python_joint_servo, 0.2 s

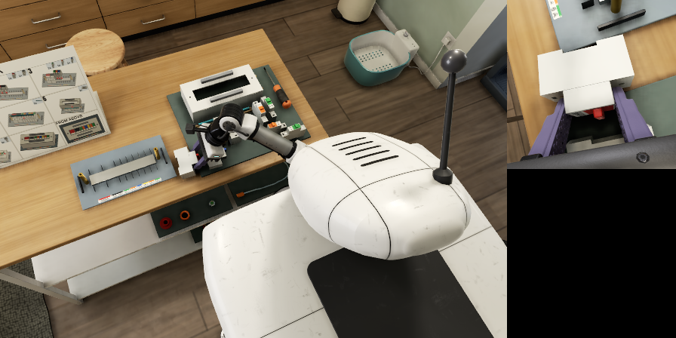R joints 68 53 -87 126 -104 87 -31, 632 99 38, 6 50 -86, 99 -10 1, 45. Torso joints 640. Base. Camera 74 230 1118, 38 -24 -89, -40 -91 8
arm.servo_j([1.189, 0.922, -1.511, 2.203, -1.817, 1.519, -0.538])
arm.gripper.move(0.045)
torso.move(0.640)
base.move(0.000, 0.000, 0.000)

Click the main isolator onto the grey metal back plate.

arm.servo_j([1.064, 1.037, -1.448, 2.222, -1.818, 1.628, -0.404])
arm.gripper.move(0.035)
